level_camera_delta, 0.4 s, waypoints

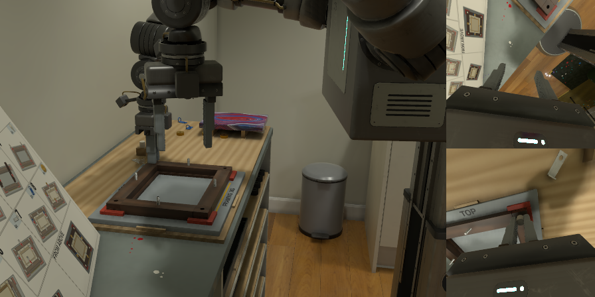R -169 414 1159, 0 100 0, 20 0 98, 14. L -58 236 737, 0 100 0, 97 0 22, 62. Base. Camera 472, 0 32 95, 100 -1 0

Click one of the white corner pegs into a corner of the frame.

R500496500500500500486 L500500500
